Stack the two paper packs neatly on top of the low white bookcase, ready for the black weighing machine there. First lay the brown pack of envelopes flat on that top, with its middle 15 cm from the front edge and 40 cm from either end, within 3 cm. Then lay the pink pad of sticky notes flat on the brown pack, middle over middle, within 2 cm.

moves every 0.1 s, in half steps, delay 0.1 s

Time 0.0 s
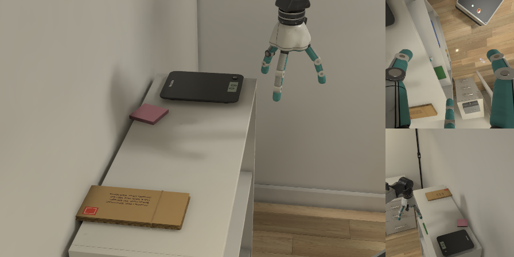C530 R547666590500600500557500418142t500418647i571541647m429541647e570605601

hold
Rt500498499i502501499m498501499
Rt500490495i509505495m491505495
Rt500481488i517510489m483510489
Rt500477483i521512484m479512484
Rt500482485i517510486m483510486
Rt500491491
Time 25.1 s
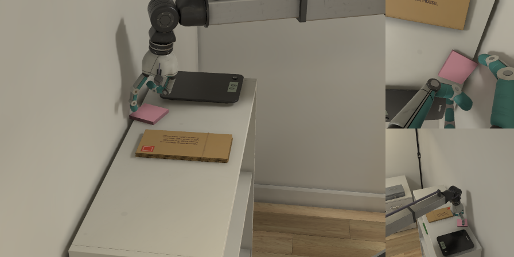C530 R468693617489599506414488550089t500526597i557533647m443532647e499632619

R500540500e500540500
R500542500t500501501e500542500
R500534500e500534500
R500518500t500501502e500518500
hold
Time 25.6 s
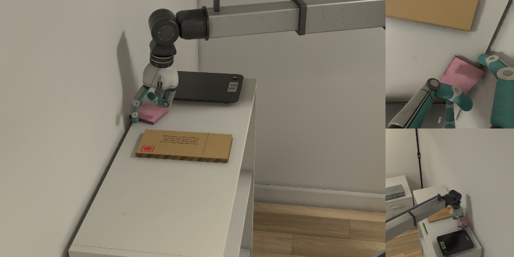C530 R468702617489599506414488550089t500527597i557533647m443532647e499641619

hold
Rt500499499
hold
Ri496497500m504498500
Rt500499498i491495501m509495501
Ri491495501m509495501
Rt500500499i491495500m509495500
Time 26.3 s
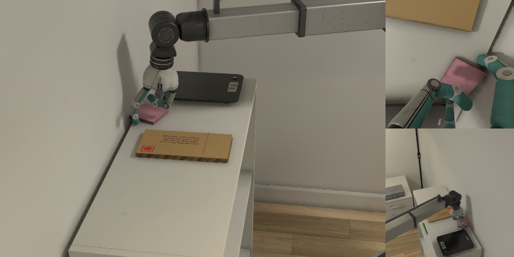C530 R468703617489599506414488550081t500526596i551530647m448530647e499641619

Ri491495500m509495500
Rt500501501i491495500m508495500
Ri491495500m508495500
Rt500501502i491495500m508494500
hold
Rt500501502m508496500
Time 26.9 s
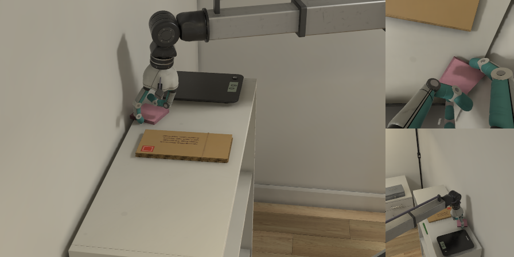C530 R467702618489599506414487550070t500527598i543524647m454525647e499641619

Rt500501502
Rt500501502i493497499
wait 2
R501494498t500500503m506497500e499492502
R501478498e499478502
R500462500m506499500e499464502
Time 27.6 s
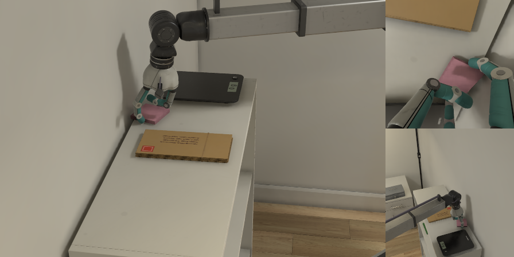C530 R468702617489599506414487550070t500528601i542523647m454524647e499641619

R499458502i494499499e499460502
R499468502e500468500
R500486500
Rm506499500
hold
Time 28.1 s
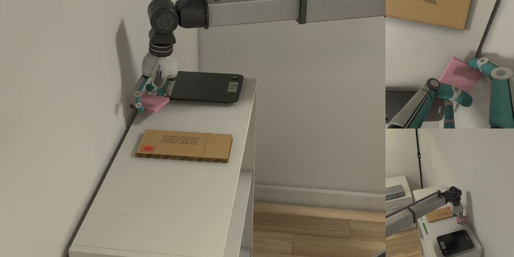C530 R468694617489599506414488550069t500528603i542522647m454524647e499633619

hold
hold
R513498477500494500500
R529498454500488500500
R543500433502484501500
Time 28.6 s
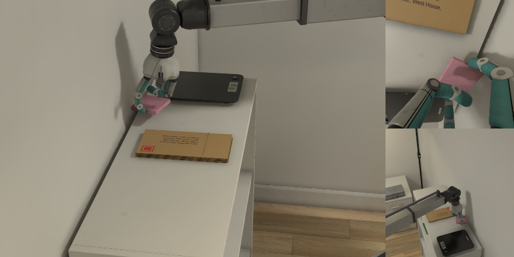C530 R469694614489599505413488547069t500528603i542522647m454524647e500633618

R550500420500480500500
R552500412500478500500
R552500412500478500500
R554500413500478500500
R552500417500480500500
